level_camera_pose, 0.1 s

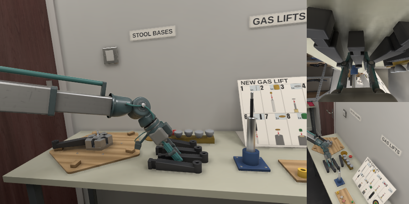R 65 321 635, 57 82 -5, 8 0 100, 27. Base. Camera 343, -1 17 98, 100 7 0
R516580409557582495508500600027 B500500500

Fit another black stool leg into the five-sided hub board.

R516575409556582495508500600000
